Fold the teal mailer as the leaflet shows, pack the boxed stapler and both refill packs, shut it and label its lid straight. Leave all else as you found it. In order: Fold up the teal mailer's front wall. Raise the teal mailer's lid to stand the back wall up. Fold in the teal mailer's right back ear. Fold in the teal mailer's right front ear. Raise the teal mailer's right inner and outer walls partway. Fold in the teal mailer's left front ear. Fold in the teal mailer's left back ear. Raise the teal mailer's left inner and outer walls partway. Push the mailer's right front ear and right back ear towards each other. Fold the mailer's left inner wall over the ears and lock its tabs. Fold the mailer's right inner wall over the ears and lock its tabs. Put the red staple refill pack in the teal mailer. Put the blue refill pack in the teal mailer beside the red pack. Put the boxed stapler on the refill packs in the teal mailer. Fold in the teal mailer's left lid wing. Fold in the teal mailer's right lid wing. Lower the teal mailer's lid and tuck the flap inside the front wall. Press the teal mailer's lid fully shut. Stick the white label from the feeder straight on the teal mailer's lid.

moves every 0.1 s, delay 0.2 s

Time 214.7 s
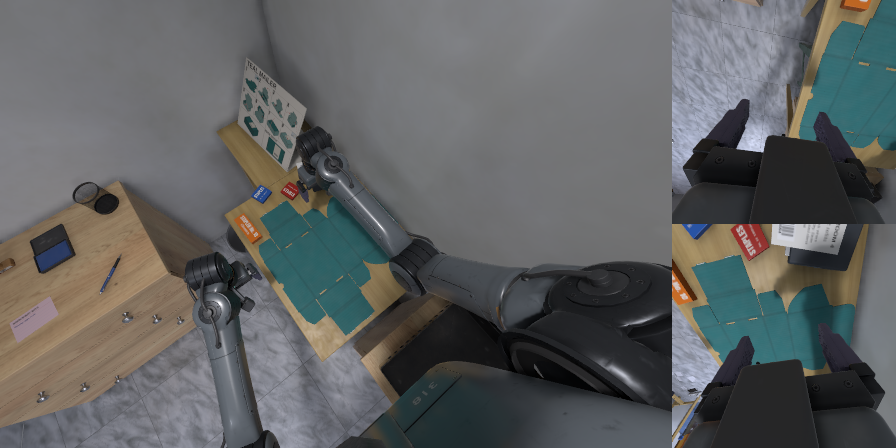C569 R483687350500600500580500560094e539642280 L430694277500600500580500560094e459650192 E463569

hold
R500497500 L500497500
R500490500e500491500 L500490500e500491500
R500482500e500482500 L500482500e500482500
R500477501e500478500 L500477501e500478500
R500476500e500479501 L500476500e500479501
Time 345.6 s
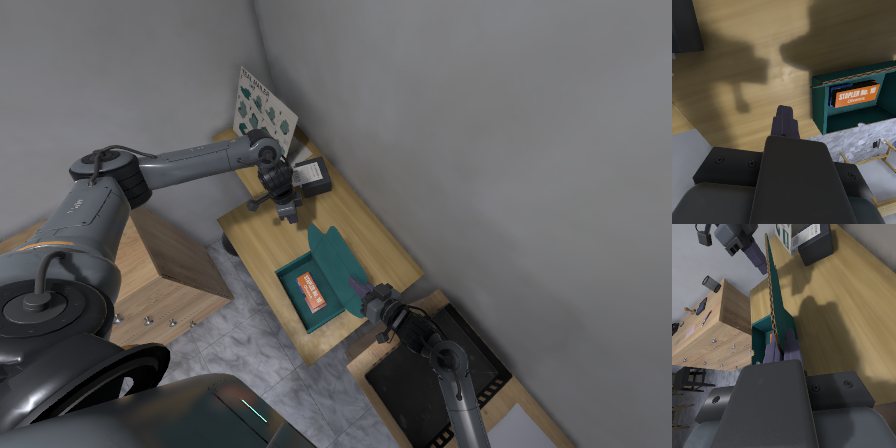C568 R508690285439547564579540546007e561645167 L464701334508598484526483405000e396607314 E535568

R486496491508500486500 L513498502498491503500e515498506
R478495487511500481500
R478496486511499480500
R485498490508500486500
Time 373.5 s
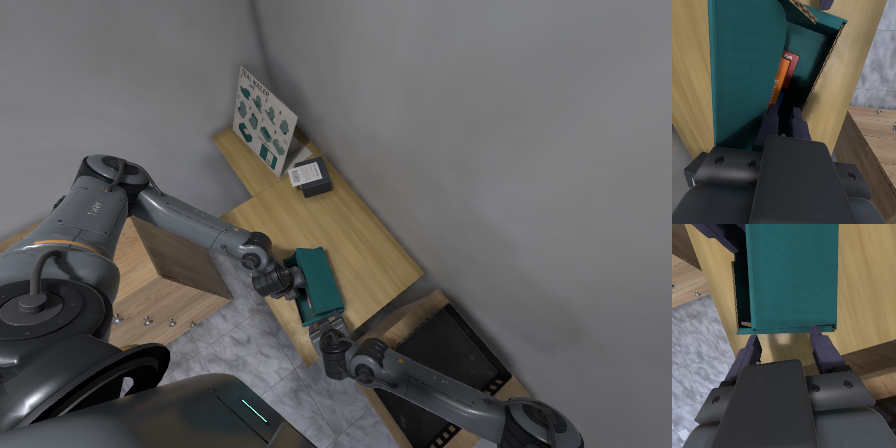C568 R487718259481590539589498546070e574630210 L466713284517598508412519456020e393608312 E535568

L469472494500506500515
L477465498499504502500
L487458502498501505507
L500457507497500506500
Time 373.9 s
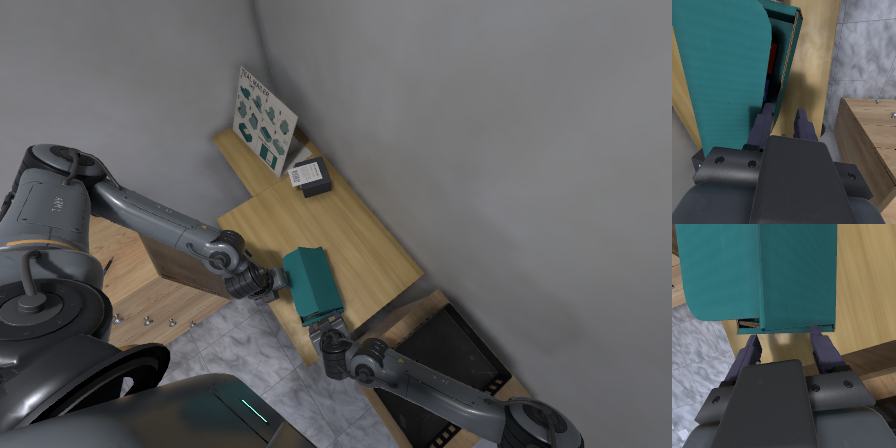C568 R487718259481590539589498546070e574630210 L454703281518598508409519464035e380597309 E535568

L507461509497500507500
L505477508e522497515
L502493504
hold
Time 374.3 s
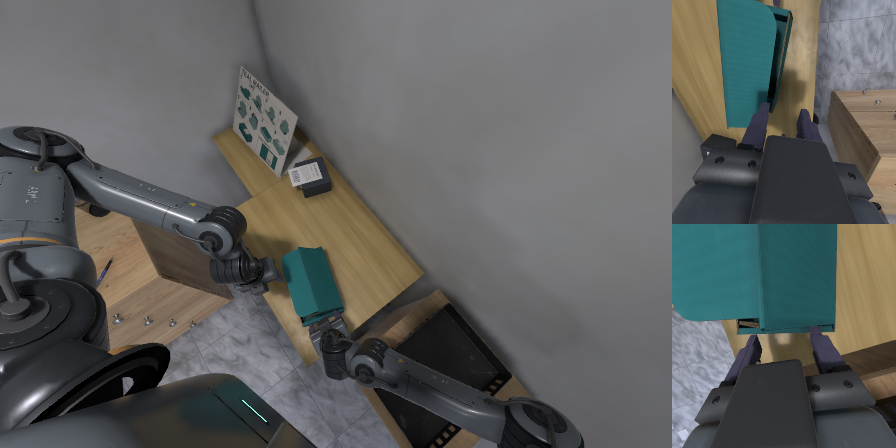C568 R487718259481590539589498546070e574630210 L452686283512599504407512464042e381591313 E535568

hold
L500500500
hold
hold
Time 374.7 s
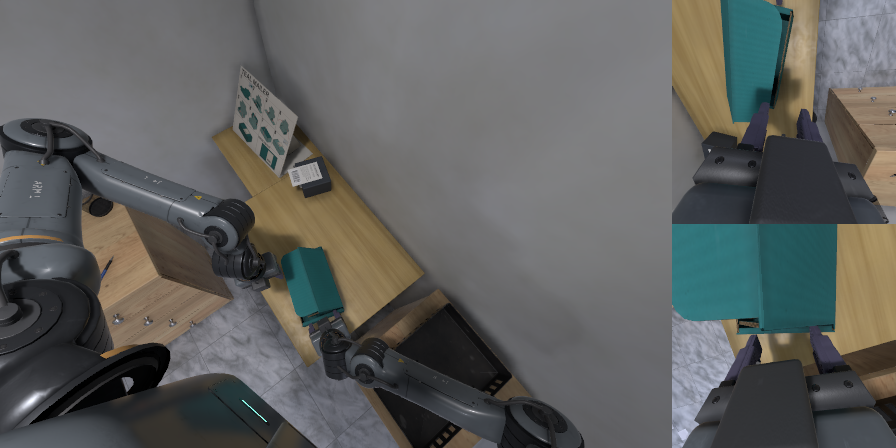C568 R487718259481590539589498547070e574630210 L453682284509600503407509464042e384590315 E535568

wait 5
L500501499
hold
hold
hold
R501503498 L500504500499502492500
R501498498e502498500 L500507503499505483500
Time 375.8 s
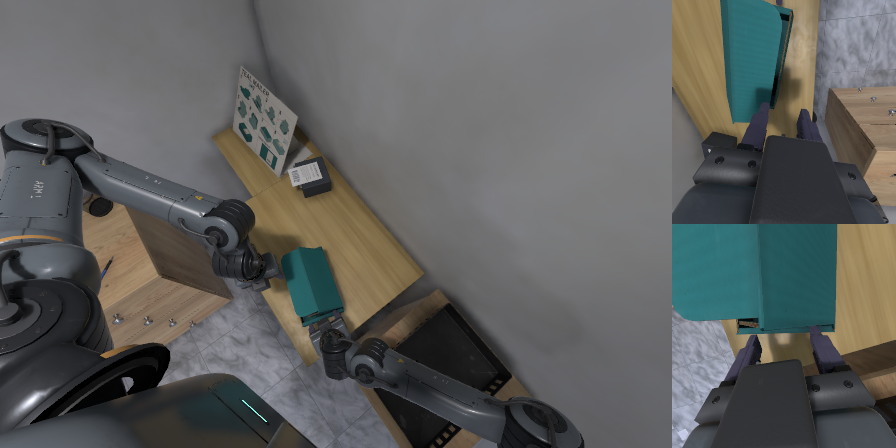C568 R487718259481590539589498547070e574630210 L453682284509600504407509464042e384590315 E535568

R499494498 L497507507500506480503
R499495500499505501500 L500507510501506477500
R500501502499511500500 L500507511502506474500
R498505503499511500500 L498507512502507471500
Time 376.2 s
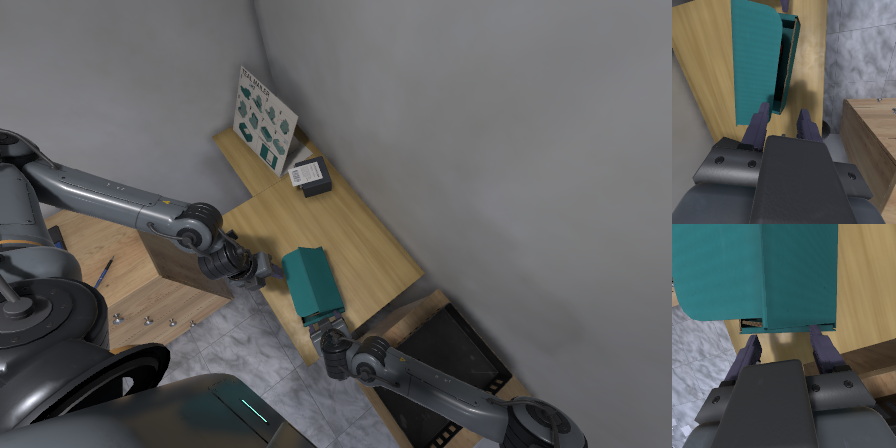C568 R487717258480590538588500547070e575629210 L453685285528596501409527469042e368582305 E535568

R498506503500506500500 L497508513503507469500
R500506502501503500500 L498507513505506467503
R501507501 L497507512505506466500
R501509501 L495507512506505466500
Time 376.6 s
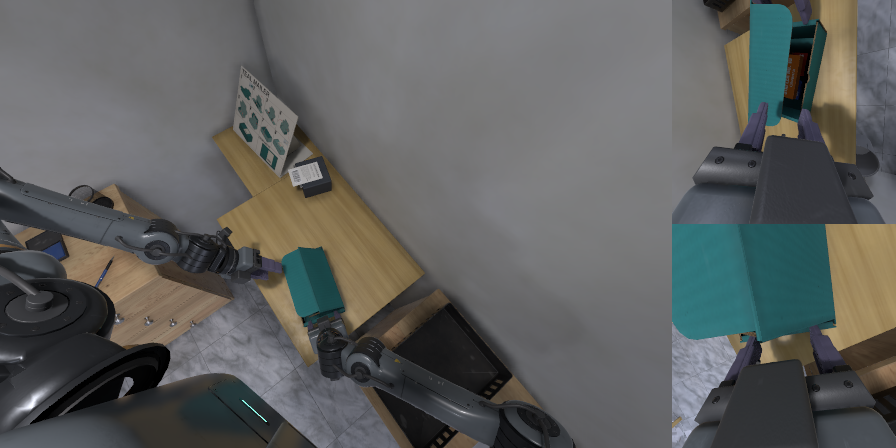C568 R486718259485591539594500534070e572633208 L452689290564577498425562479045e361576297 E535568

L494506512506504467500
L499506507505504472500
L513506503504502482500
L524506501502500491500
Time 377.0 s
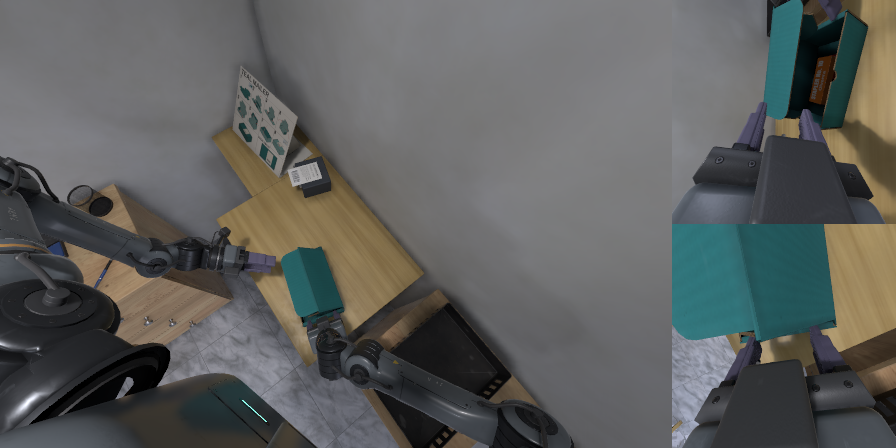C568 R486718259485590541594500534070e572632209 L451692296593536496464593490048e366591299 E535568

L527506501
L527506500500500500497
L527506500500500500497
L522504500
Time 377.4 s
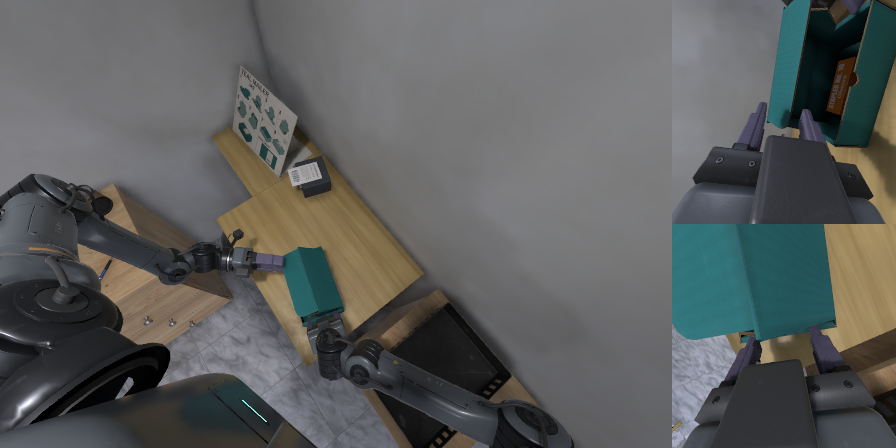C568 R486718259485590541594500534070e572632209 L459694296598519495481598494048e373605299 E535568

L510502500
hold
hold
hold
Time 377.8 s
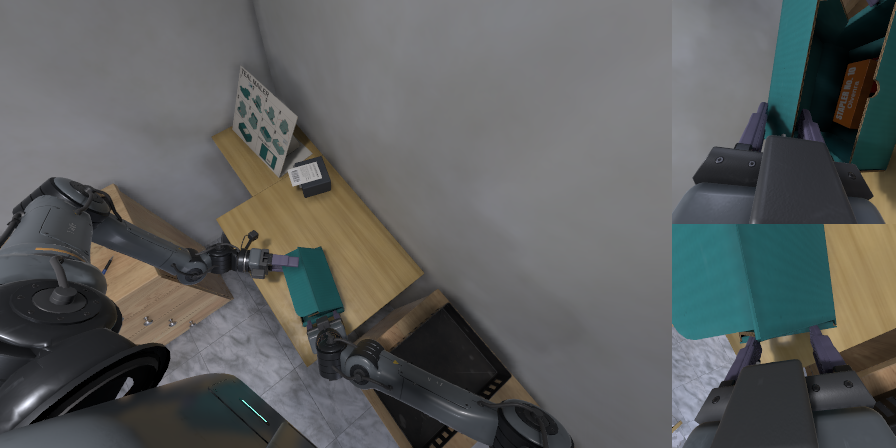C568 R486718259485590541594500534070e572632209 L468696296598518495481598494045e377609300 E535568

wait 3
L499500501
hold
hold
L501496502495500515473
L502491502489500529469
L503486502488500533500
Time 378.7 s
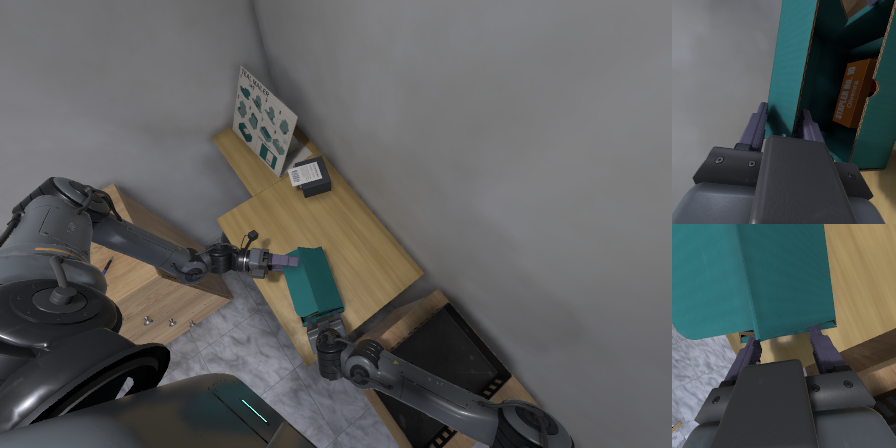C568 R486718259485590541594500534070e572632209 L468696296598519495481598494045e377609300 E535568

L504484500488500534467
L505487500487501534500
L506492500487501535500
L506494500487501535500
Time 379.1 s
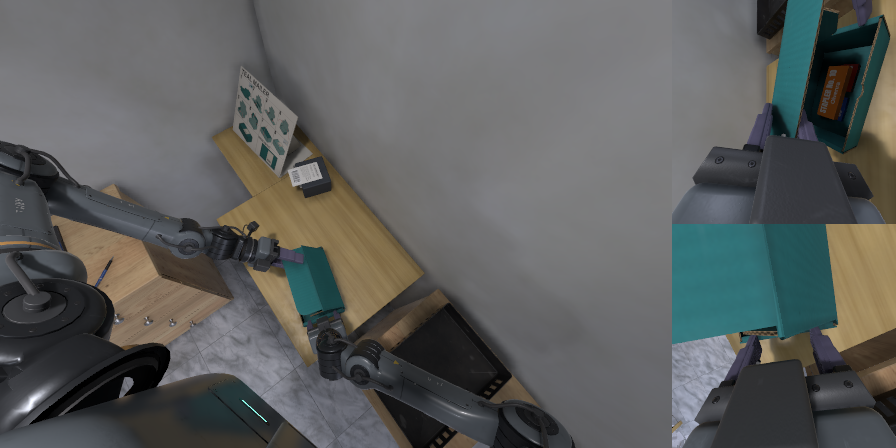C568 R486718259485590541594500534070e572632208 L470691297580559489440577478025e370587304 E535568

L505494502487501534500
L505495503488501534500
L505496504488500535500
L506496503488500536500
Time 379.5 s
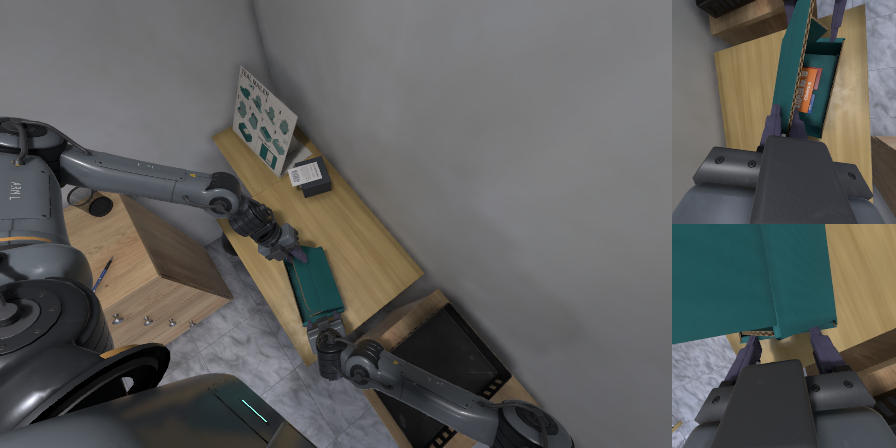C568 R486718259485590541594500534070e572632209 L472687297541587474411533468012e380586314 E535568

L506495503489500533500e585500525
L504495502493500521500e556493514
Le523496505
hold
